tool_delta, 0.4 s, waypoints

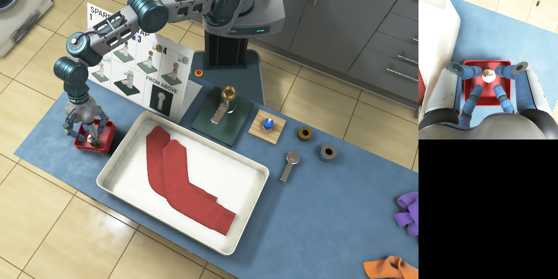R -418 989 441, -8 95 -32, -59 21 78, 42, tips 0 -31 157, 32 0 157, 0 30 157, -31 0 158. Base. Camera 1057, 0 92 39, 100 0 0

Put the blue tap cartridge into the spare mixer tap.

R507471412502502501502t500499500i500500500m500501500r500500500 B500500500
